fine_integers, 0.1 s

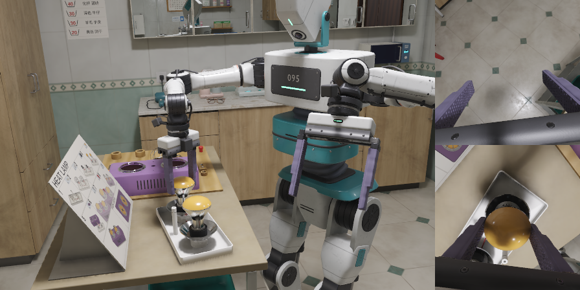R 491 -144 122, 0 0 -100, -99 -15 0, 79. L 490 403 269, 47 18 -86, 35 -94 0, 128. Base. Camera 1114 873 625, -57 -76 -30, -79 61 -4
49111,-14373,12194,23767,-20481,37,7881,49047,40267,26940,-28962,-5242,-7890,12800,0,0,0

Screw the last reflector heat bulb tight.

49102,-14382,12202,21948,-22532,-11,7278,49045,40272,26936,-28962,-5243,-7890,12800,-5,-8,-6
